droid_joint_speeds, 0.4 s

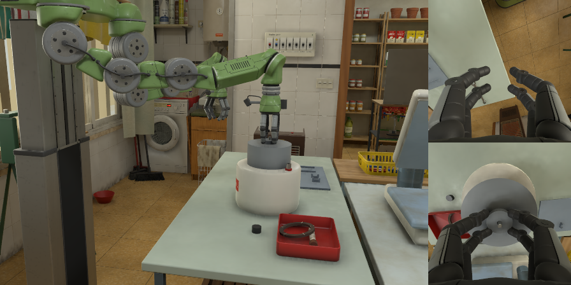R joints -30 60 20 24 46 -128 -13, 624 122 238, 1 2 -100, 2 100 2, 31, tips 19 -25 145, 18 22 145, -18 22 145, -18 -22 144. L joints 57 1 86 27 118 151 40, 334 592 231, 0 0 -100, -94 34 0, 33, tips 18 24 147, 18 -25 147, -18 -24 147, -18 24 146. Torso joints 750. Base. Camera 728 -1175 503, -22 95 -21, 97 23 1

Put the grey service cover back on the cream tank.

[0.20, -0.30, 0.50, -0.02, 0.20, -0.31, 0.21, 0.58, -0.002, -0.020, 0.001, 0.000, 0.041, 0.004, 0.000, 0.039, 0.004, 0.000, -0.034, 0.003, 0.00, 0.00, 0.00, 0.00, 0.00, 0.00, 0.00, 0.73, 0.000, 0.000, 0.000, 0.000, 0.000, 0.000, 0.000, 0.000, 0.000, 0.000, 0.000, 0.000, 0.000, 0.000, 0.000, 0.000]
